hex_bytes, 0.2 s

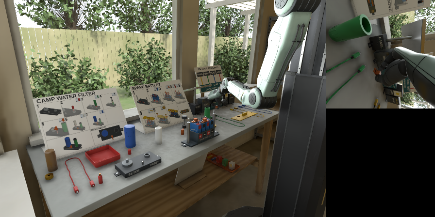R 391 405 1428, 38 79 49, -79 0 61, 2, tips 19 42 149, 21 73 150, 8 53 78, -13 50 70. Base. Camera 481, 0 28 96, 100 1 0

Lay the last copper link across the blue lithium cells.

8B27975FA82780083BFFF80D8277F38027D87FC8008007F47FF8177E6800800800
